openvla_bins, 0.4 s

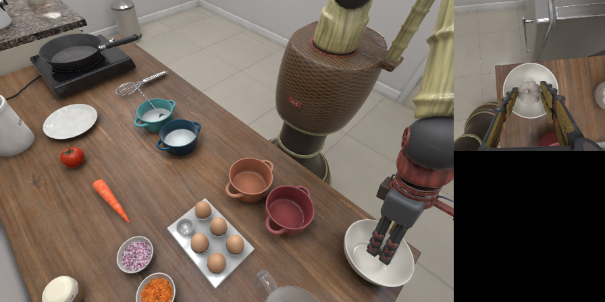R 350 200 536, 14 77 62, -77 48 -42, 53. Camera 643, 2 -63 -78

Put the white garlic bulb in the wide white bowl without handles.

130 151 150 128 128 128 91
